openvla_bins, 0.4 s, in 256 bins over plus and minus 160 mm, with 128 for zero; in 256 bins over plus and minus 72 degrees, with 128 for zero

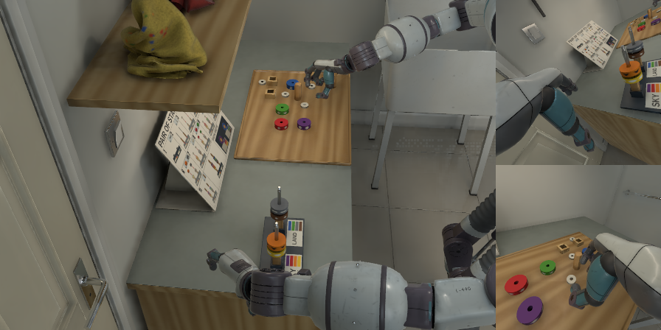R 242 -275 1996, -37 76 53, -44 -65 62, 34, tips 23 21 139, 23 96 141, 9 54 92. L -30 289 1287, -11 58 80, 58 70 -42, 119, tips 22 14 152, 30 -130 154, 6 -130 154. Base. Camera 1225, -4 -74 -67

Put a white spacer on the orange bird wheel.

149 83 193 129 145 144 73 128 128 128 128 128 128 128 128 128 128 128 128 128 128 128 255 128 128 128 128 128 128 128 128 128 128 128 128
